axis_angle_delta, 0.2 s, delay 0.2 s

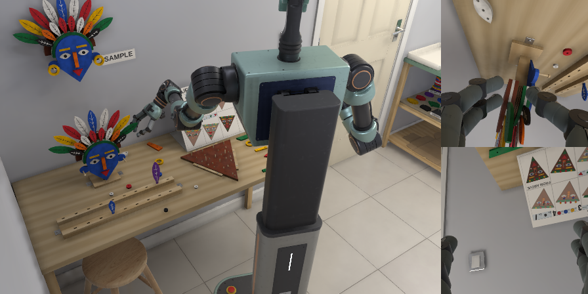R 527 -238 1142, 77 19 -60, -15 98 12, 126, tips 0 -75 146, 12 74 147, -12 74 147. L 545 471 959, -24 70 -67, -88 -44 -15, 25, tips 0 22 146, 12 -20 147, -12 -21 147. Base. Camera -1028 451 1979, 79 -18 -58, -22 -98 1

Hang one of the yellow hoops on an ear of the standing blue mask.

right position: 0.0 0.0 0.0; index: 0.0 0.0 0.0; middle: 0.0 0.0 0.0
left position: 0.0 0.0 0.0; gripper: 12.6; thumb: 0.0 5.3 -0.1; index: 0.0 -5.4 -0.1; middle: 0.0 -5.3 -0.1
base: 0.0 0.0 0.0
